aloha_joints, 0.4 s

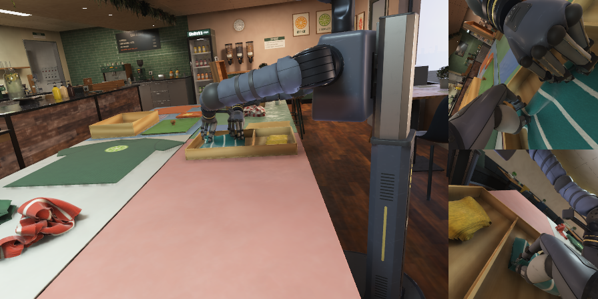R joints 65 25 -68 57 118 -87 -93, 548 -92 841, -12 23 -97, -45 86 26, 0, tips 15 36 125, 22 51 126, 8 52 126, -13 48 122, -28 50 109. L joints 78 12 -93 61 76 -41 -14, 681 -22 840, 23 12 -97, -46 89 0, 1, tips 16 -37 124, 21 -53 126, 7 -52 125, -13 -48 122, -28 -50 110. Torso joints 658. Base. Camera -243 1086 1203, 58 -76 -28, -81 -58 -10
[1.362, 0.208, -1.618, 1.060, 1.331, -0.709, -0.252, 0.01, 0.016, -0.037, 0.124, 0.021, -0.053, 0.126, 0.007, -0.052, 0.125, -0.013, -0.048, 0.122, -0.028, -0.050, 0.110, 1.128, 0.442, -1.194, 0.993, 2.052, -1.513, -1.624, 0.00, 0.015, 0.036, 0.125, 0.022, 0.051, 0.126, 0.008, 0.052, 0.126, -0.013, 0.048, 0.122, -0.028, 0.050, 0.109, 0.658, 0.000, 0.000, 0.000]

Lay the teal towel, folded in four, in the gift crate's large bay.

[1.457, 0.126, -1.591, 0.984, 1.402, -0.796, -0.263, 0.45, 0.015, -0.015, 0.124, 0.021, -0.078, 0.124, 0.004, -0.077, 0.125, -0.012, -0.076, 0.122, -0.028, -0.075, 0.110, 1.226, 0.503, -1.187, 0.991, 2.106, -1.600, -1.586, 0.45, 0.015, 0.016, 0.124, 0.020, 0.076, 0.125, 0.004, 0.078, 0.125, -0.012, 0.074, 0.122, -0.028, 0.077, 0.110, 0.660, 0.000, 0.000, 0.000]
